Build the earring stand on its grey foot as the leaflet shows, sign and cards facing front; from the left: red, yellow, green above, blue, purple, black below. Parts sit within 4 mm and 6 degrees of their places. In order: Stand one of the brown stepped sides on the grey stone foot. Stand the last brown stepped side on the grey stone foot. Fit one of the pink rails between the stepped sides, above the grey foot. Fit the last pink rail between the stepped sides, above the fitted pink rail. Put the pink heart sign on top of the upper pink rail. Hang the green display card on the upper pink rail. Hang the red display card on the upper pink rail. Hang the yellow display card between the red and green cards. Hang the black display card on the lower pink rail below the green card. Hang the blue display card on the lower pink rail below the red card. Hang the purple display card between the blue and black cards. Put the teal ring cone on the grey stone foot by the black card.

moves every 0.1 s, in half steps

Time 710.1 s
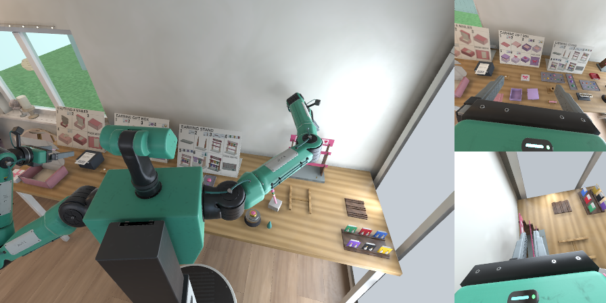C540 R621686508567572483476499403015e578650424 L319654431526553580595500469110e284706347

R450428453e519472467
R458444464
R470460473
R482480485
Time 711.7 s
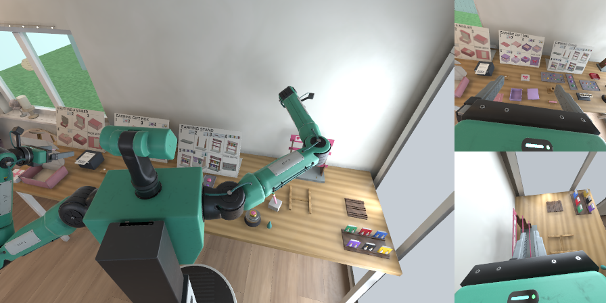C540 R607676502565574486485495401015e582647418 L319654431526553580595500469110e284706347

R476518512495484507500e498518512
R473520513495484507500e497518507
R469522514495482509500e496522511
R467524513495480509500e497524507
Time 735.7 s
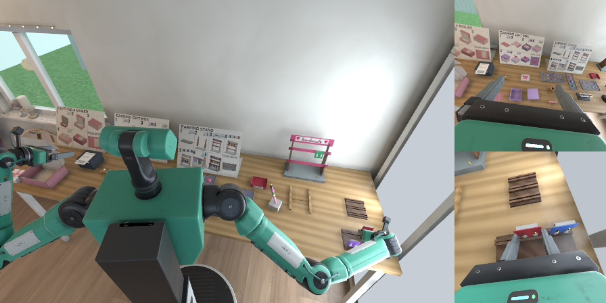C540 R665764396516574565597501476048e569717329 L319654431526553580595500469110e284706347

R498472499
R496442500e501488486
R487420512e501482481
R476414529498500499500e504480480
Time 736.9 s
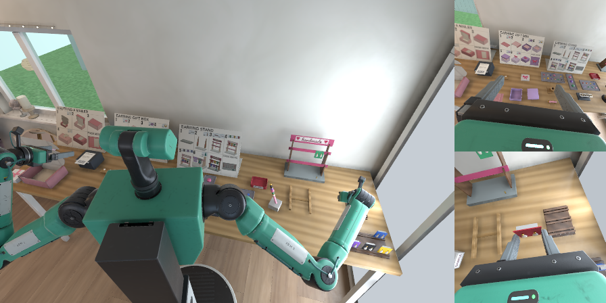C540 R642738431515578560597500476048e573711330 L319654431526553580595500469110e284706347

R446482589496498500500
R446482589
R444480590497500501500
R444482588497500503500
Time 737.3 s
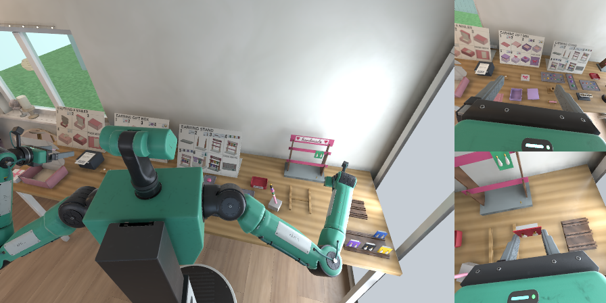C540 R630735451514580558597500476048e580707339 L319654431526553580595500469110e284706347

R446482589497500503500
R446482589497498501500
R444480588496498500500
R444480588
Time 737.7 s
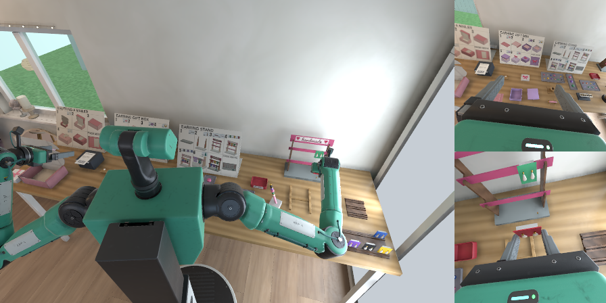C540 R619732471513582555597500477048e587699352 L319654431526553580595500469110e284706347

R444480590497500501500
R446482584497500501500
R459486566497498501500
R471492547e513448548
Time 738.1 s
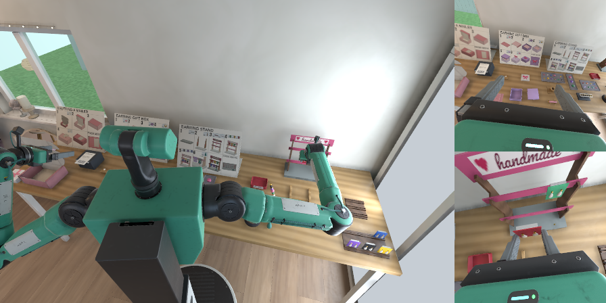C540 R608729489513584553597500477048e593685368 L319654431526554580595500469110e284706347

R477494538499500502500e507460542
R482496536e501486541
R486502542e489534545
R487512549500500500500e477568553
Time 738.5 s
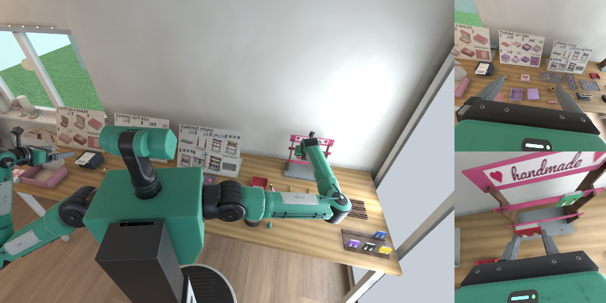C540 R604729498512585552597500476048e593683377 L319654431526553580595500469110e284706347

R489518551
R495520545500500500500
R500518532
R501508515500500500500
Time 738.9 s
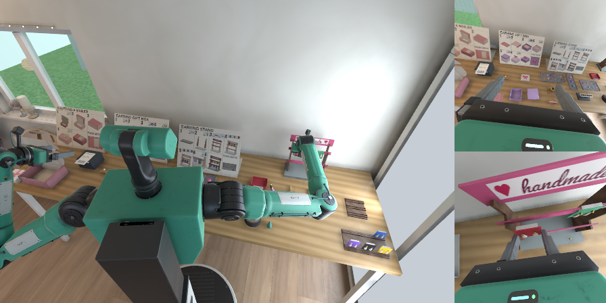C540 R603734508512585551597500476048e588694388 L319654431526554580595500469110e284706347

R499500502
hold
hold
R504500506
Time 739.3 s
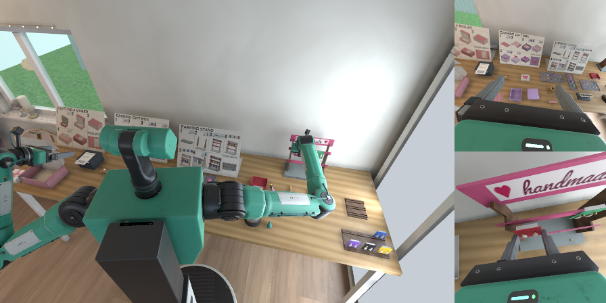C540 R603734509512585551597500476048e588694388 L319654431526553580595500469110e284706347

R507500516498500499500
R506500517
R503498514
R503498508
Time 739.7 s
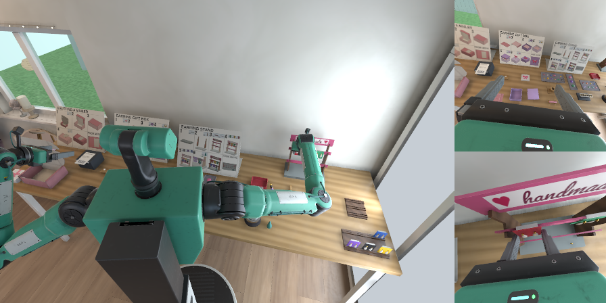C540 R605735512512586550597500476048e586696393 L319654431526554580595500469110e284706347

R502496505
R500502500
R498504499
R499506497
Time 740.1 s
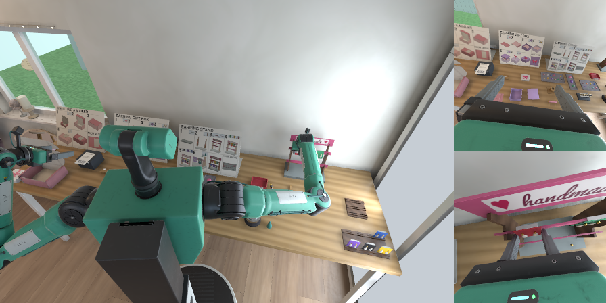C540 R605735513512585550597500476048e585697394 L319654431526553580595500469110e284706347

R500510496
R500512496
R498510495
R497506497
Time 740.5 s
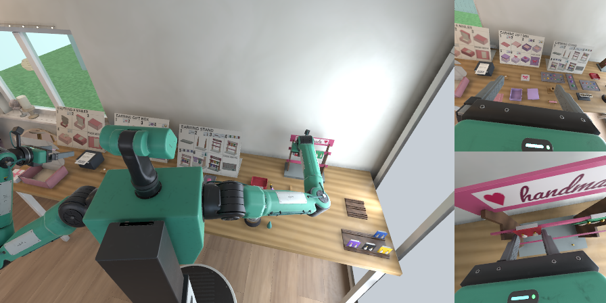C540 R605738513512585550597500476048e585698393 L319654431526553580595500469110e284706347

R499500497
hold
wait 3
R498498499500500500506
hold
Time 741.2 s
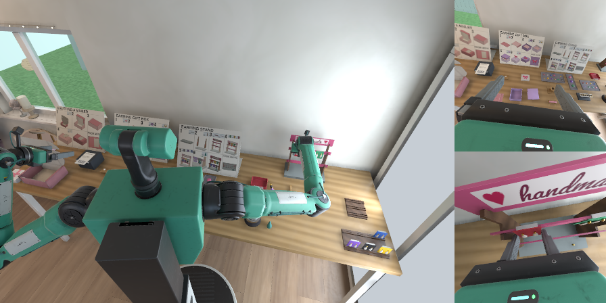C540 R605738513513585551597500476054e585698393 L319654431526553580595500469110e284706347

hold
hold
hold
hold
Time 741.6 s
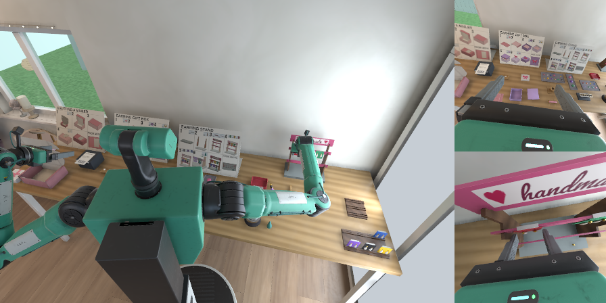C540 R605738513512585551597500476054e585698393 L319654431526553580595500469110e284706347

hold
R494482476
R490468453
R495460436
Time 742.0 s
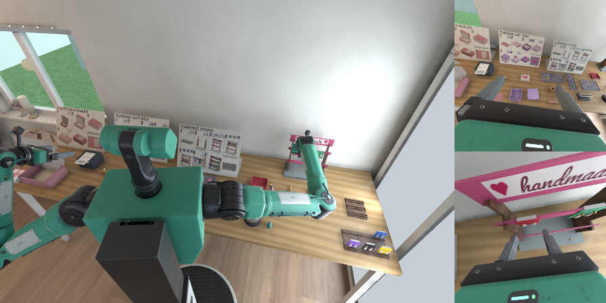C540 R604735508513585551597500476054e588694388 L319654432526554580595500469110e284706347

R498458428500500500506e541402428
R503466432502500501500e542354437
R503482448502498501500e529322464
R506494457e507318494 Le501498498
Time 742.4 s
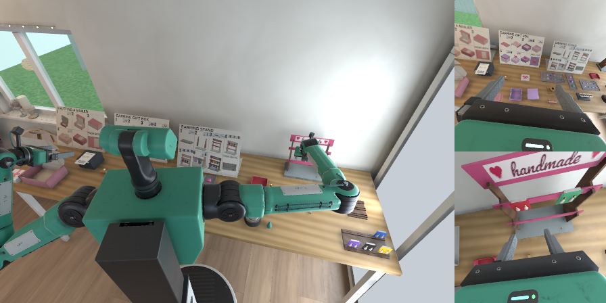C540 R604729495513585552597500476060e596665375 L319654431526553580595500469110e284706347

R512494458e493350502
R521494450502500501500e488394487
R531502432504500500500e486414475
R544508414504500500500
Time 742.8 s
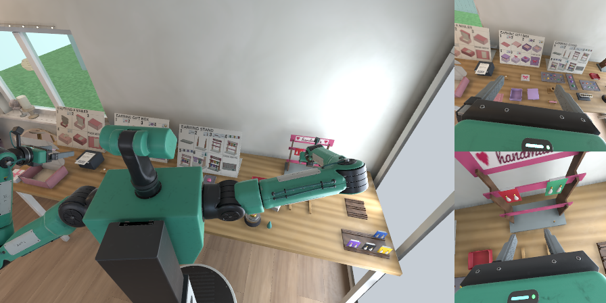C540 R610729482513583554597500477060e594638373 L319654431526553580595500469110e284706347

R550512404504500500500
R550514406507500498500
R548514409507500498500
R547512411505500498500
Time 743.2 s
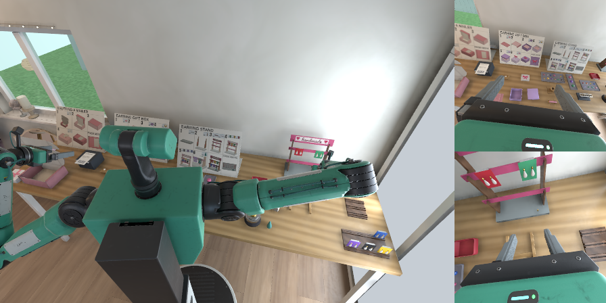C540 R621732461514580558597500477060e591628363 L319654431526553580595500469110e284706347

R547510413
R545512412503500499500
R545512412505500498500
R547512411505500498500
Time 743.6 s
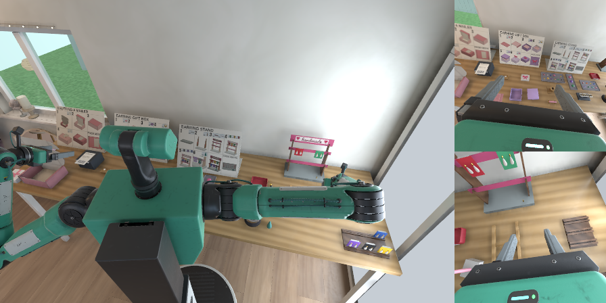C540 R631734442515578561597500476060e590634345 L319654431526553580595500469110e284705347

R548512409505500498500
R548512409507500498500
R549512407507500498500
R549512407504500500500
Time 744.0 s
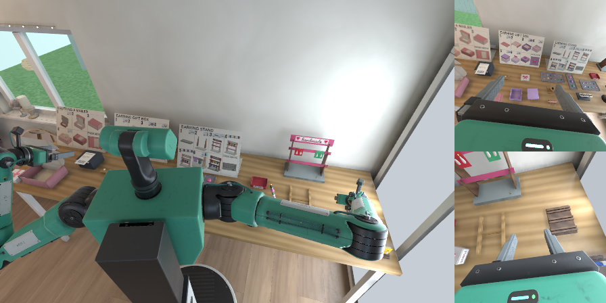C540 R641737422516575564597500476060e586646326 L319654431526553580595500469110e284705347

R549510407504500500500
R549512407505500498500e472562440
R549512407505500498500e472564446
R549512407505500498500
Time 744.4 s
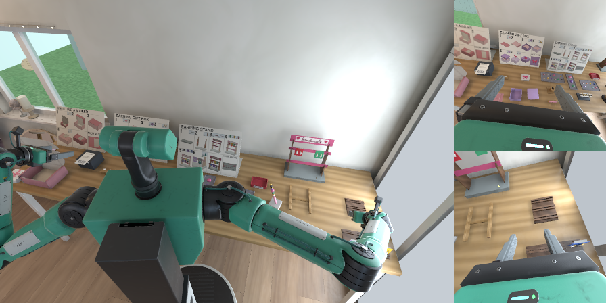C540 R652740402516572567597500477060e580659313 L319654431526553580595500469110e284706347

R551512408505500498500
R549512407507500498500
R549512407
R551512408505502498500
